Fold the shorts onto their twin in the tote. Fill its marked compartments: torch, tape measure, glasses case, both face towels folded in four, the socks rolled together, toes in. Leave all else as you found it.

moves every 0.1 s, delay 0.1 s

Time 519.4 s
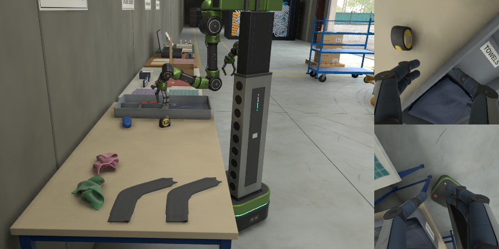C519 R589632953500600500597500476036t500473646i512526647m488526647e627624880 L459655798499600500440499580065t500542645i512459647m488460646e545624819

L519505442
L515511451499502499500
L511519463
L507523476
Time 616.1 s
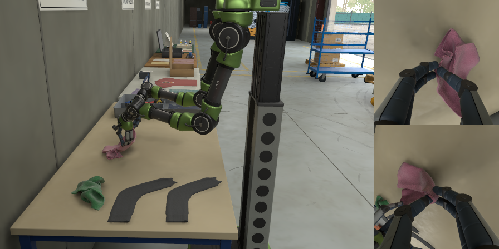C519 R424662698482592464550540577000t500491644i512501646m488501645e525622706 L420667649488598514422481560000t500509646i512495647m488492646e521621598

R493473485500509497500 L496466482503497501500
R492472485500510498500 L495466482503497501500
R492472484500510498500 L495466481503497500500
R492472483500510497500 L494466481503498501500
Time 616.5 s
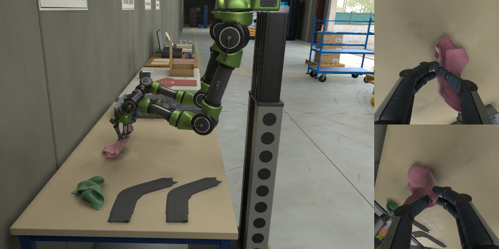C519 R421653694482592466559538571000t500491644i512501646m488501645e525622705 L419656644486598517421479557000t500509646i512495647m488492646e521621597

R492472482500510497500 L494466480503498501500
R492472482500510497500 L494467480503497501500
R492471482500510497500 L494467479503497500500
R491471481500510497500 L494468478503497500500
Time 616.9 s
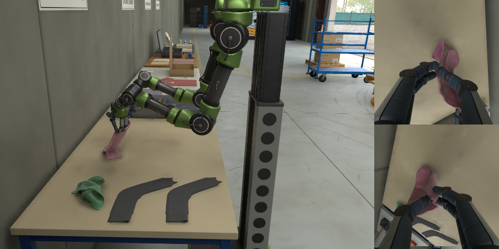C519 R418644688481593468568536564000t500491644i512501646m488501645e523621703 L416645638485597520419476554000t500509646i512495647m488492646e519620596

R491471480500509497500 L493468478503498500500
R490471480500509497500 L492469478503498501500
R490470479500509498500 L492469478503497501500
R490470479500510498500 L492470477503497501500
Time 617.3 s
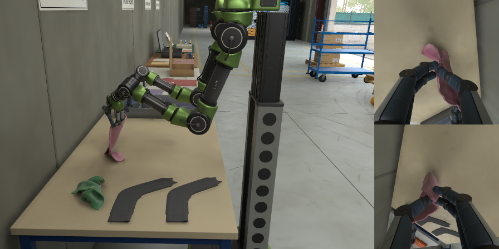C519 R414635682482594470576533556000t500492644i512501646m488501645e519620702 L413635631484596523418474551000t500509646i512495647m488492646e515619594

R490469478500510498500 L492470476503497501500
R491471479500509497500 L492472478
R492474481500508498500 L494476480502498500500
R494479485500506498500 L494481484502498500500
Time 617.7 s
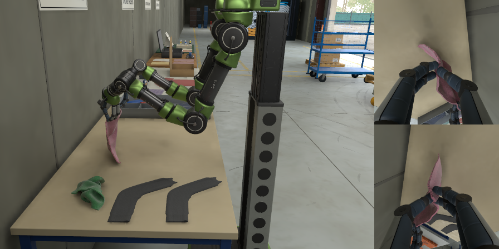C519 R410626675481594472582531548000t500492644i512501646m488501645e513618700 L410626624483595526417472548000t500509646i512495647m488493646e511618593

R495484489500505499500 L496486488
R497490492 L498490492
R499494496
hold
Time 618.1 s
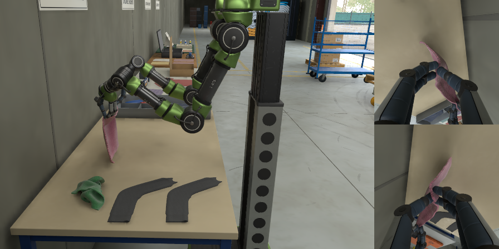C519 R408621672481594473585530543000t500492644i512501646m488501645e509617698 L408621620483595527416471546000t500509646i512495647m488493646e508616591

hold
hold
hold
hold
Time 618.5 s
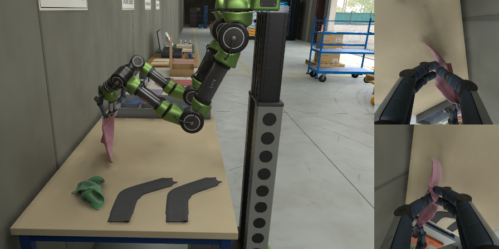C519 R408620672481594473585530543000t500492644i512501646m488501645e509616697 L408621620483595527416471546000t500509646i512495647m488493646e507616591

hold
hold
hold
hold
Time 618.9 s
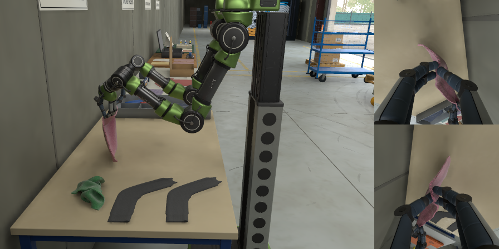C519 R408621672481594473585530543000t500492644i512501646m488501645e509616698 L408621620483595527416471546000t500509646i512495647m488493646e507616591

hold
hold
hold
hold
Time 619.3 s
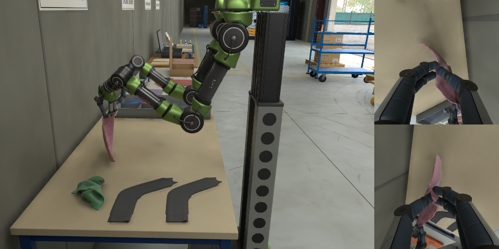C519 R408621672481594473585530543000t500492644i512501646m488501645e509616698 L408621620483595527416471546000t500509646i512495647m488493646e507616591

hold
hold
hold
hold
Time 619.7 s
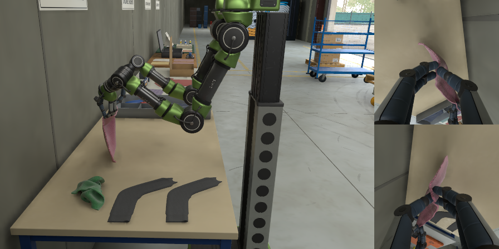C519 R408621672481594473585530543000t500492644i512501646m488501645e509616698 L408621620483595527416471546000t500509646i512495647m488493646e507616591

hold
hold
hold
hold
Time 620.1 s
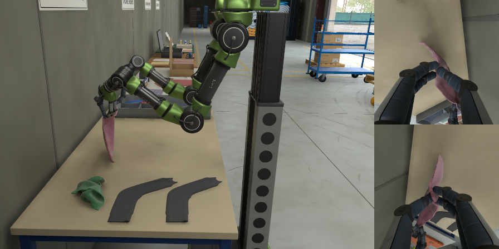C519 R408621672481594473585530543000t500492644i512501646m488501645e509616698 L408621620483595527416471546000t500509646i512495647m488493646e507616591

hold
hold
hold
hold
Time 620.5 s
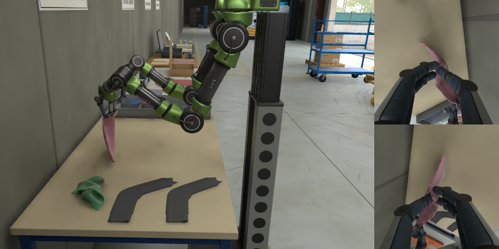C519 R408621672481594473585530543000t500492644i512501646m488501645e509616698 L408621620483595527416471546000t500509646i512495647m488493646e507616591

hold
hold
hold
hold
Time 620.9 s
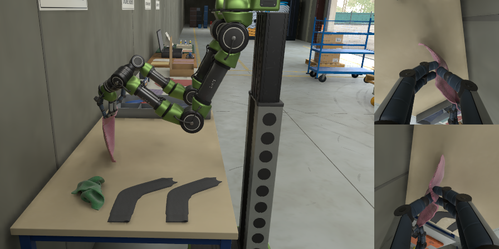C519 R408621672481594473585530543000t500492644i512501646m488501645e509616698 L408621620483595527416471546000t500509646i512495647m488493646e507616591

hold
hold
hold
hold
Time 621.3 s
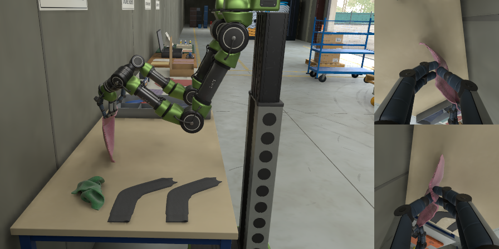C519 R408621672481594473585530543000t500492644i512501646m488501645e509616698 L408621620483595527416471546000t500509646i512495647m488493646e507616591

R503502500 L502502500
R504504501 L504504500
R506508502 L506508499
R508511502501499500500 L509511498500501501500
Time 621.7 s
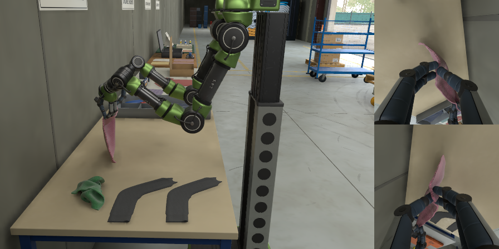C519 R409622672481594473585530543000t500492644i512501646m488501645e509617698 L408622620483595527416471546000t500509646i512495647m488493646e508616591

R511515502 L511515498
R514519502 L514519498
R518522502500499500500 L517522499500501500500
R521523502 L521524500
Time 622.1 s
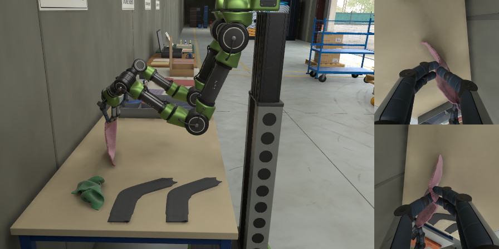C519 R412627672481595473585529544000t500492644i512501646m488501645e513618698 L411627619482595527416471546000t500509646i512495647m488493646e512618591

R524524502 L524525501500501500500
R526525501500499500500 L527525501
R528525501 L529524501500501500500
R529524501500499500500 L530524501
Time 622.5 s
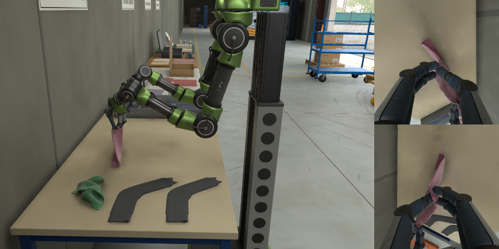C519 R419635672482595473584529545000t500492644i512501646m488501645e523621698 L419635619483595528417471547000t500509646i512495647m488493646e521621590

R530523501 L530523501500501500500
R530523501 L530523501
R530523501500499500500 L530523501
R530523501 L529523501501501500500
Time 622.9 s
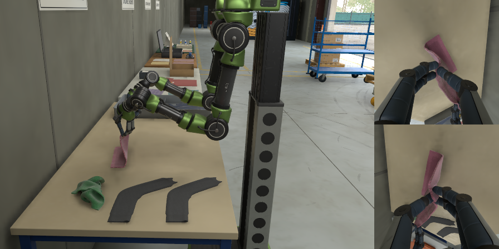C519 R429643672482595473584529546000t500492644i512501646m488501645e534623699 L428643618483595528417471548000t500509646i512495647m488493646e533623589

R529523501 L528523501
R528523501499500501500 L527523501501501501500
R527523501 L527522501
R527522501499499501500 L527523500
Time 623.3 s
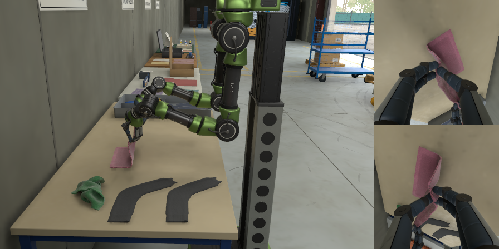C519 R438651672482594472584530546000t500492644i512501646m488501645e545624699 L437651618483594529418470549000t500509646i512495647m488493646e544624589

R527522501499499501500 L527522500500500502500
R527522501 L527523501
R526523501499500501500 L527522501501501502500
R526522501 L527522501
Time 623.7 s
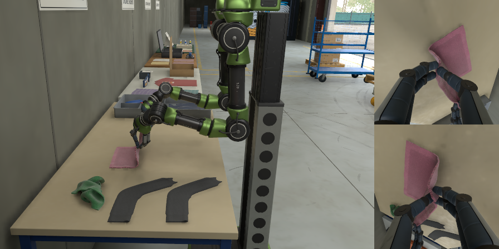C519 R447658672481594471583531547000t500492644i512501646m488501645e556624700 L446659618481594529418469548000t500509646i512495647m488493646e555624588

R524520501500500501500 L524520501
R521517501500500501500 L521518501
R516513500 L516514500500500501500
R512510500 L513510500
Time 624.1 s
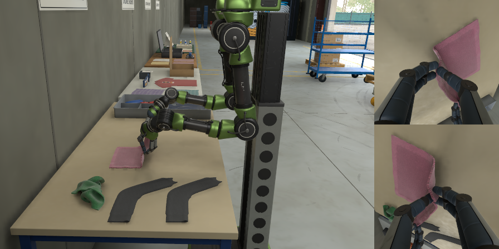C519 R454665672480594471583532546000t500492644i512501646m488501645e565622700 L453665618481593530419468549000t500509646i512495647m488493646e564622588

R508506500
L504502500
hold
R501500500
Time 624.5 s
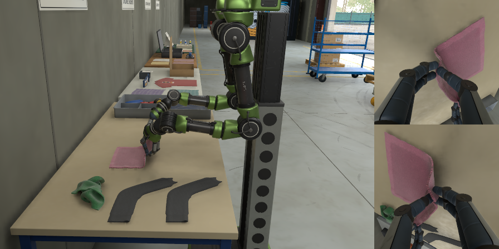C519 R456667672480594471582532546000t500492644i512501646m488501645e568622700 L456667618480593530419467549000t500509646i512495647m488493646e567622587

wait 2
R498499500 L498499500499500499500
R494499500502500498500 L495499501498500497500
R488499501504499496500 L489500501497500495500
R484500501506499494500 L485500502495501494500
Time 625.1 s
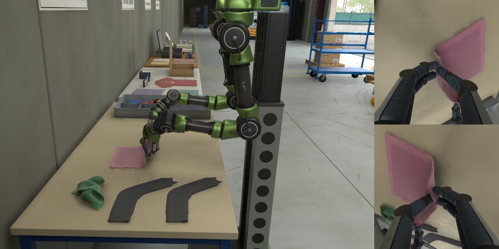C519 R455667672481594472583531547000t500492644i512501646m488501645e567622700 L455667618482594529419469549000t500509646i512495647m488493646e566622587

R479501501507499492500 L480500501494501492500
R475500500508500490500 L476500502492501490500
R472500500509500489500 L474500502492500489500
R470500500509500489500 L473501502491500488500
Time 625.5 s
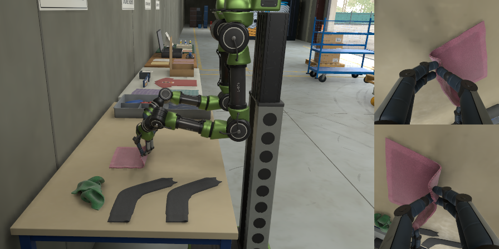C519 R448667673490597479585519550000t500492644i512501646m488501645e557624700 L448668619491597522417480552000t500509646i512495647m488493646e556624588

R470502500509500490500 L472502501492500489500
R469503500508500490500 L471502501493500489500
R470504500507500490500 L471504501494500490500
R469505500507500490500 L471505501494500490500
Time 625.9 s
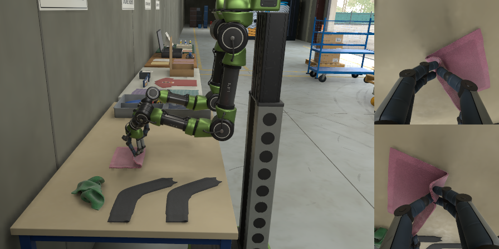C519 R438668673503599488586504551000t500492644i512501645m488501645e540624698 L439669620503599512415496553000t500509646i512495647m488493646e539624590

R470506499507500490500 L471507501494500490500
R470507499506501490500 L472507501494500490500
R472507499506501490500 L474507501495499490500
R474507500506501491500 L476507500495499490500
